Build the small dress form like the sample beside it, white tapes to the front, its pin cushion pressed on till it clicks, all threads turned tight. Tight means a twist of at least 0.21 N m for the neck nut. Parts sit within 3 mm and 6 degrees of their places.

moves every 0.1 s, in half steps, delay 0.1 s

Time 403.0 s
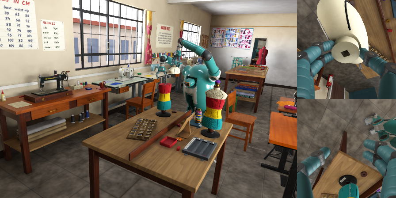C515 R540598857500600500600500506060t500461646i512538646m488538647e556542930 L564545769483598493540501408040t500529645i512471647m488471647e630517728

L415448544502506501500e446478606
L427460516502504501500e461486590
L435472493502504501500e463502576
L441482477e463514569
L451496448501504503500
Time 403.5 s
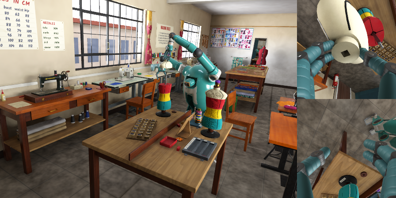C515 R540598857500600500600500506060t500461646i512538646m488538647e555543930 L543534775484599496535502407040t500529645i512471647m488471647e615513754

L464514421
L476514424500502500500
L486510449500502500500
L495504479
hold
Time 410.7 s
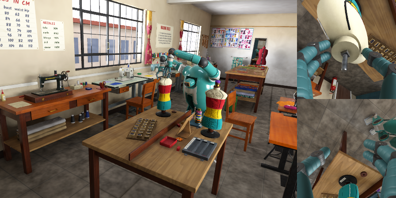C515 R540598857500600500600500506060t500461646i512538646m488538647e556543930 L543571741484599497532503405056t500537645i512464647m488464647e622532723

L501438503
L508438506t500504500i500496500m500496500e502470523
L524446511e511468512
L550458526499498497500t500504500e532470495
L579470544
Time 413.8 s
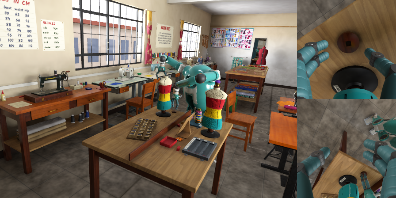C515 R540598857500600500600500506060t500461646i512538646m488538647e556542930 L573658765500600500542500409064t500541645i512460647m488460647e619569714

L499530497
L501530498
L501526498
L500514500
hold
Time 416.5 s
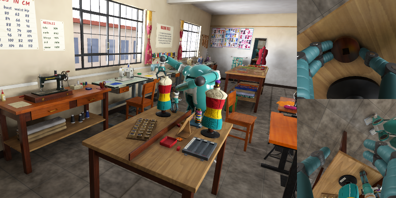C515 R540598857500600500600500506060t500461646i512538646m488538647e556542930 L573667764500600500543500410045t500531645i512469646m488469646e618575715

L499458502
L500450500
L500456500
L500468500
L500484500
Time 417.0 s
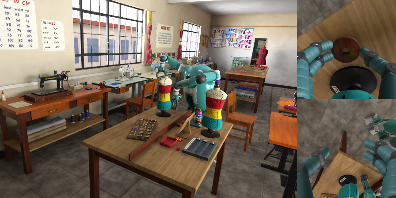C515 R540598857500600500600500506060t500461646i512538646m488538647e556542930 L573657764499600500543500410045t500531645i512469646m488469646e620569713

hold
hold
hold
L510484492500494500500
L522462486500484500500
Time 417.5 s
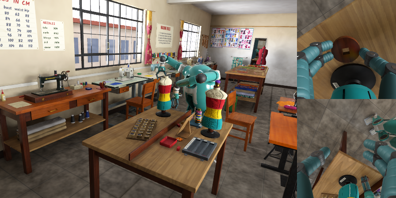C515 R540598857500600500600500506060t500461646i512538646m488538647e556542930 L574655764500600500544500410045t500531645i512469646m488469646e620568713

L537438477500472500500
L550420469499464497500e556440467
L549402463501460498500e564430469
L540390459500458500500e571428473
L527386456498454499500e567434483
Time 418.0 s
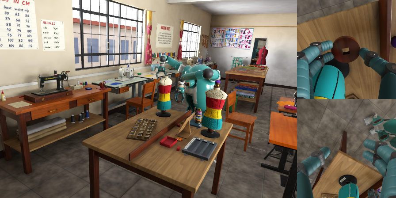C515 R540598857500600500600500506060t500461646i512538646m488538647e556542930 L585634756500600500568500427045t500531645i512469646m488469646e632555706

L508382455498452499500e558436493
L496382456501450498500e545442501
L487382455501448498500
L480382455499450497500
L476384457499454497500
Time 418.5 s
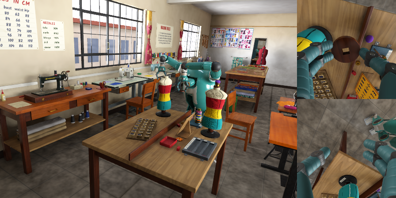C515 R540598857500600500600500506060t500461646i512538646m488538647e556542930 L585602744500600500594500466045t500531645i512469646m488469646e647539704

L473384458500454500500
L471384457500452500500e496456524
L464386461498448499500e482452534
L452388468498442499500e462456542
L432400483500444500500e440462554
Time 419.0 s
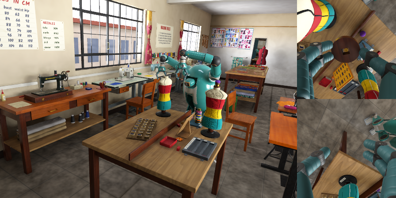C515 R540598857500600500600500506060t500461646i512538646m488538647e556542930 L577570733501600500599499512045t500531645i512469646m488469646e647527710

L413420500500450500500e417472567
L404448517497458501500e407482577
L404474527497462501500e404494582
L423486525499470502500e425500572
L449492519499480502500
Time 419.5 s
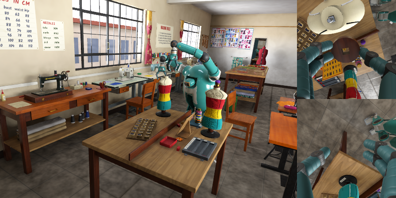C515 R540598857500600500600500506060t500461646i512538646m488538647e556542930 L553554736502600501586498552045t500531645i512469646m488469646e625521728

L476496508499490502500
hold
hold
hold
L487506508
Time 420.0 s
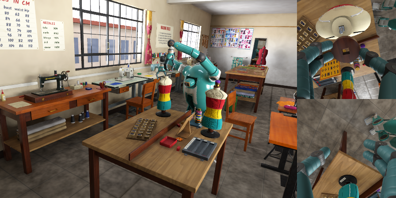C515 R540598857500600500600500506060t500461646i512538646m488538647e556542930 L549553737501600500582499557045t500531645i512469646m488469646e618521736

L474512517499500502500
L469516520
L474516517499500502500
L486518510
L496520502
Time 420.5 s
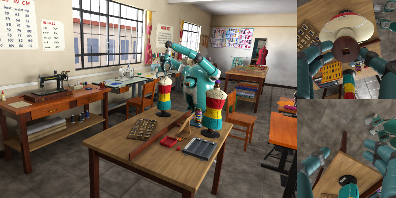C515 R540598857500600500600500506060t500461646i512538646m488538647e556542930 L543557741500600500582500557045t500531645i512469646m488469646e613524740

L501522498
L501524498
L500522500
L500520500
L500512500
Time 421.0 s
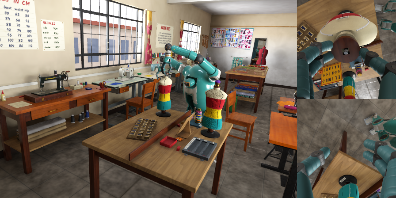C515 R540598857500600500600500506060t500461646i512538646m488538647e556542930 L543563741500600499582500557045t500531645i512469646m488469646e614526737

hold
hold
hold
L500504500
L500508500498500499500
L500510500
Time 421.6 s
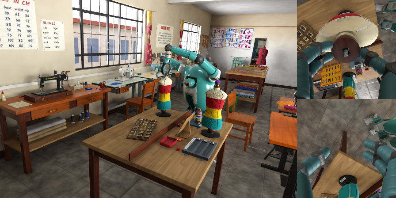C515 R540598857500600500600500506060t500461646i512538646m488538647e556542930 L543564741500600499582501557045t500531645i512469646m488469646e614526736

L502510501
L500508500
L500508500
L500510500
L500510500
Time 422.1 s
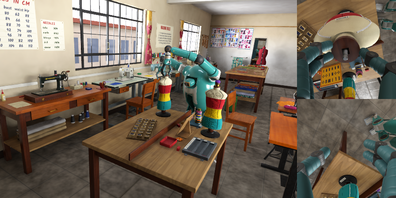C515 R540598857500600500600500506060t500461646i512538646m488538647e556542930 L543567741500600499582501557045t500531645i512469646m488469646e615527735

hold
hold
L500500500500504500500
L500500500500508500500
L500500500500512500500
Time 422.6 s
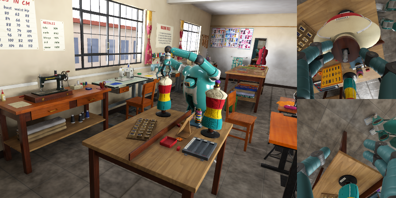C515 R540598857500600500600500506060t500461646i512538646m488538647e556542930 L543568741500600499583501555045t500531645i512469646m488469646e615527734

L500500500500514500500
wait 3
Lt500494499i500504500m500504500
Lt500501500i500501500m500501500
Lt500502500i500499500m500499500
Lt500503500i500497500m500497500
Lt500503500i500496500m500496500
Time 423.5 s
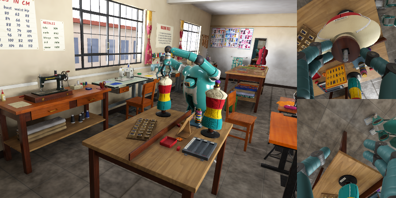C515 R540598857500600500600500506060t500461646i512538646m488538647e556542930 L543568741500600499587501550048t500533645i512467646m488468647e615528734

Lt500507500i500494500m500493500
Lt500506500m500495500
hold
hold
hold
L500490500
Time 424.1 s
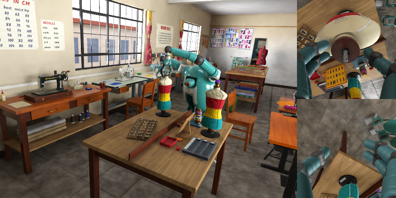C515 R540598857500600500600500506060t500461646i512538646m488538647e556542930 L543568741500600499587501549061t500540645i512462646m488462647e615528734

L500472500
L500454500
L500444500
L507450483t500495500i500505500m500505500
L517464453
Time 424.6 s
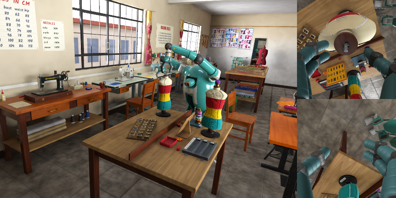C515 R540598857500600500600500506060t500461646i512538646m488538647e556542930 L543559741500600499587501550061t500540645i512461646m488462647e613525739

L527496427t500495500i500505500m500505500
L537532416500498500500t500495500i500505500m500505500e549508431
L541566421500492500500t500499500i500501500m500501500e559516416
L541586436500482500500t500495499i500504499m500504499e562526419
L539600449500476500500t500498500i500501500m500501500e556534427
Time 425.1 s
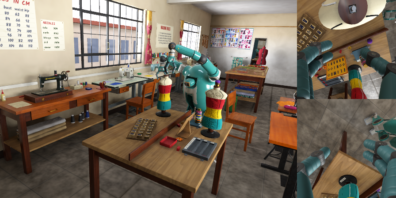C515 R540598857500600500600500506060t500461646i512538646m488538647e556542930 L551561724500600499586501552048t500533645i512468647m488468647e622526727

L536600457502476501500t500494499i500504499m500504499e551534438
L536608457502478501500t500499500i500501500m500501500e547538445
L535606459500480500500t500495499i500504499m500505499
L535604459500480500500t500502501i500500501m500500501
L537608460501480498500
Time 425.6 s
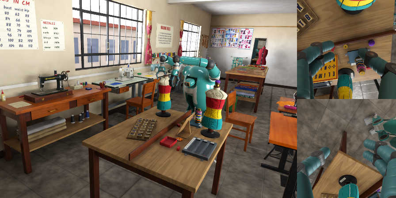C515 R540598857500600500600500506060t500461646i512538646m488538647e556542930 L561589711500600499573501568041t500529645i512471646m488471646e636536710

L537606460502482501500e533536469
L535606459502480501500m500499500
L534604460500480500500
L535608459500480500500
L535608459500480500500
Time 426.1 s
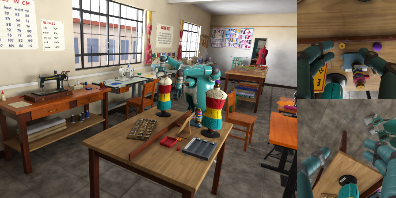C515 R540598857500600500600500506060t500461646i512538646m488538647e556542930 L571619700500600500559500581043t500531646i512470647m488470647e644547702

L537606460500480500500
L533600462500482500500e515540488
L531592465501484503500e511536491
L523574472499486502500
L519554479500490500500
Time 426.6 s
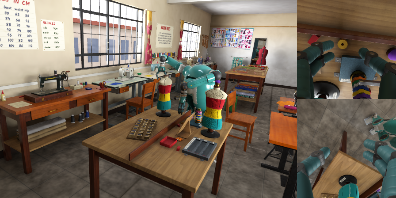C515 R540598857500600500600500506060t500461646i512538646m488538647e556542930 L580647690500600500544500590043t500531646i512470647m488470647e649559698

L511532488500494500500
hold
hold
L500500500
hold
L500508500
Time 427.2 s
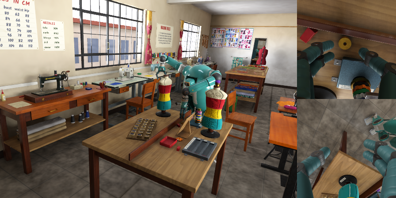C515 R540598857500600500600500506060t500461646i512538646m488538647e556542930 L583654687500600500539500592043t500531646i512470647m488470647e649563697

L501522498
L504534498
L505540496
L502538497
L501534498
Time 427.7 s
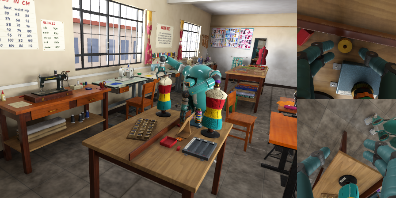C515 R540598857500600500600500506060t500461646i512538646m488538647e556542930 L584661686500600500539500592043t500531646i512470647m488470647e649567697

L500524500
hold
hold
hold
L500502500
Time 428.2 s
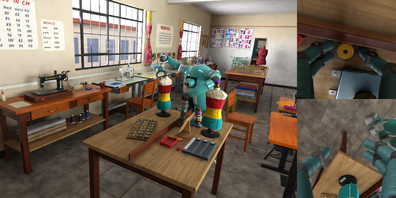C515 R540598857500600500600500506060t500461646i512538646m488538647e556542930 L584666686500600500539500592043t500531646i512470647m488470647e648570698

L500504500
L500506500501500498500
hold
L499504502
hold
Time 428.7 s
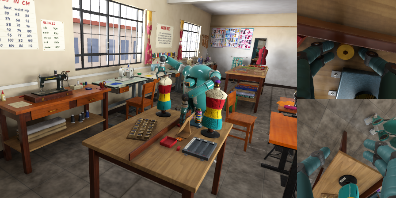C515 R540598857500600500600500506060t500461646i512538646m488538647e556542930 L584667686500600500539500592043t500531646i512470647m488470647e647571698

L502504501t500491500i500509500m500508500
Lt500488500i500512500m500512500
Lt500487500i500512500m500512500
Lt500498500i500505500m500505500
Lt500495498i500502499m500502499
Lt500492497i500504498m500505498
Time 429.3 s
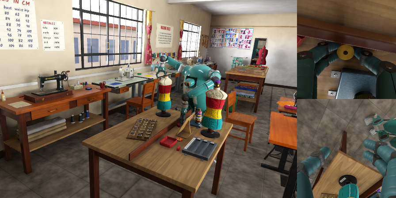C515 R540598857500600500600500506060t500461646i512538646m488538647e556542930 L584667686500600500539500592025t500521646i512480647m488479647e647571698

Lt500488496i500506498m500507498
Lt500490496m500507498
Lt500489496i500507498m500509497
hold
Lt500490497
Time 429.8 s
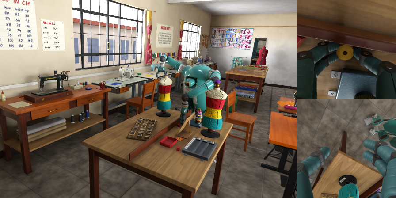C515 R540598857500600500600500506060t500461646i512538646m488538647e556542930 L584667686500600500539500592022t500519645i512481646m488479646e647571698

hold
hold
L502490501
L502474501
L498456499
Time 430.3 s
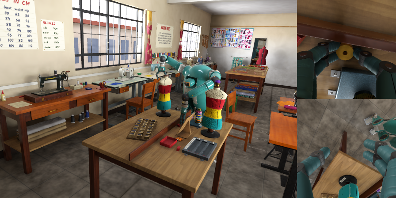C515 R540598857500600500600500506060t500461646i512538646m488538647e556542930 L584666686501600500539499592022t500519645i512481646m488479646e647571698

L498448499
L500454500
L500468500
L501484498
L500496500
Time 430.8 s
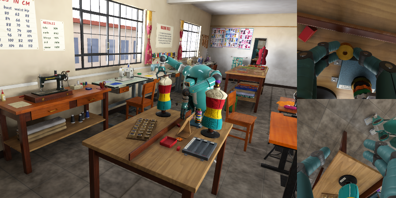C515 R540598857500600500600500506060t500461646i512538646m488538647e556542930 L584655686500600500539500592022t500519645i512481646m488479646e650565697

hold
hold
L499482497500496500500
L499460494500490500500
L497432491500482500500e509462501
L494412491500478500500e509454504
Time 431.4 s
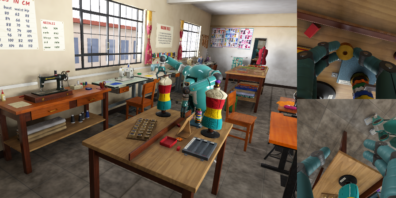C515 R540598857500600500600500506060t500461646i512538646m488538647e556542930 L584649685500600500534500594022t500519645i512481646m488479646e651563697

L487396501500476500500e506452506
L481388514500474500500e501450510
L477390528500470500500e492452512
L470392538500466500500e487452515
L467398545501464498500e479454520
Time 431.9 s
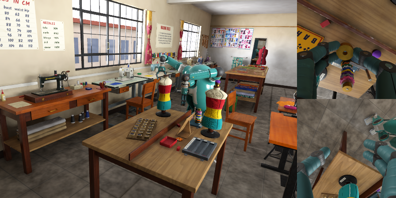C515 R540598857500600500600500506060t500461646i512538646m488538647e556542930 L579620688499600500509500600022t500519645i512481646m488479646e652549699

L465398549501466498500e474454524
L465400551500468500500e471456526
L464402553500468500500e468456529
L463400555500468500500
L463404555500468500500
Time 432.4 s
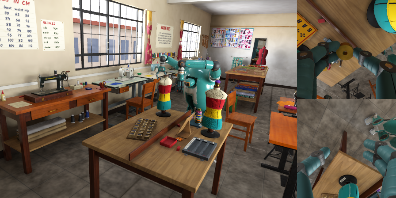C515 R540598857500600500600500506060t500461646i512538646m488538647e556542930 L569593702499600500478500597022t500519645i512481646m488479646e645537705

L463400555500470500500
L463402555500468500500
L462404556500466500500e452456557
L460408563500464500500e451456566
L459414571500466500500
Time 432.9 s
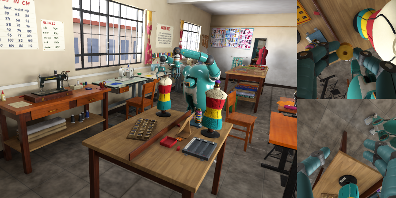C515 R540598857500600500600500506060t500461646i512538646m488538647e556542930 L559566717499600500449500586022t500519645i512481646m488479646e633526718

L459428579500468500500
L461458583500472500500
L466482583500476500500
L475496565500482500500
L484500545499488502500
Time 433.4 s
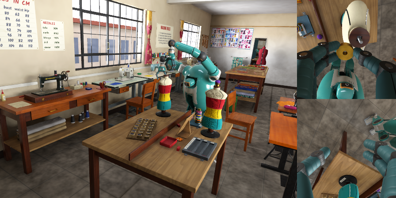C515 R540598857500600500600500506060t500461646i512538646m488538647e556542930 L549553739500600500428500569022t500519645i512481646m488479646e620519735

L493502522
L498500506502498501500
hold
hold
L489508498
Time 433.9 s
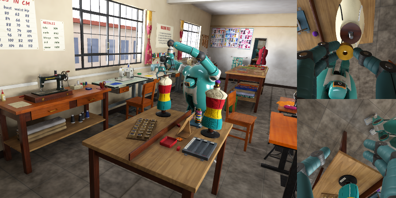C515 R540598857500600500600500506060t500461646i512538646m488538647e556542930 L547553743499600500425499566022t500519645i512481646m488479646e618519738

L477514494498500499500
L473516494
L476514493499500497500
L486508496
hold
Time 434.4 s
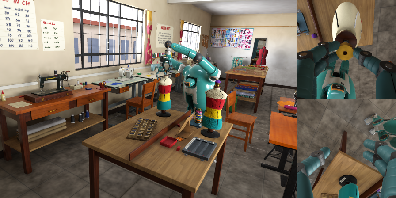C515 R540598857500600500600500506060t500461646i512538646m488538647e556542930 L542557741500600499425501566022t500519645i512481646m488479646e613523742

hold
hold
L500502500
L500504500
L501508498
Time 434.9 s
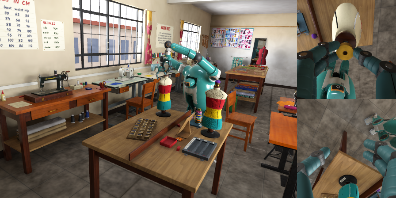C515 R540598857500600500600500506060t500461646i512538646m488538647e556542930 L542557741500600499425501566022t500519645i512481646m488479646e612523743

L501510498
L500510500
L499510502
L500510500
L500510500
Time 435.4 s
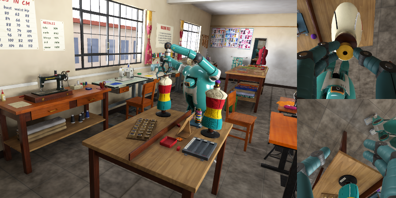C515 R540598857500600500600500506060t500461646i512538646m488538647e556542930 L542560741500600499425501566022t500519645i512481646m488479646e613524741

L500510500499500502500
L500510500
L501508498
L500510500
L500510500
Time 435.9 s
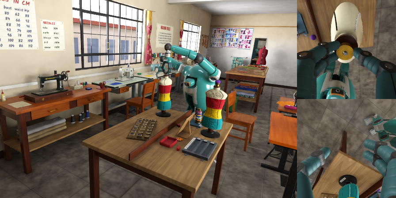C515 R540598857500600500600500506060t500461646i512538646m488538647e556542930 L542562741499600499425500566022t500519645i512481646m488479646e614524739

L500510500
L500508500
L501504498
hold
L500500500
hold
